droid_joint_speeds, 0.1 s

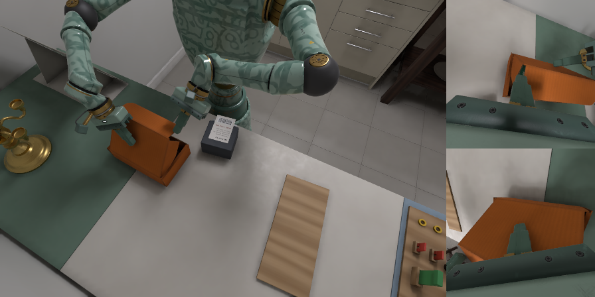R joints 89 23 -89 72 119 -73 49, 594 -48 154, 10 45 -89, 29 -87 -41, 0. L joints 104 36 -109 127 61 -82 128, 503 87 202, 68 -19 -70, -10 -98 17, 0. Torso joints 327. Base. Camera 787 391 803, -42 -21 -88, -47 88 1

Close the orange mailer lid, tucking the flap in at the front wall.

[-0.09, -0.04, -0.01, -0.07, -0.04, 0.05, -0.06, 1.00, -0.01, -0.25, 0.10, -0.28, 0.51, 0.44, -0.44, 1.00, 0.036, 0.000, 0.000, 0.00]
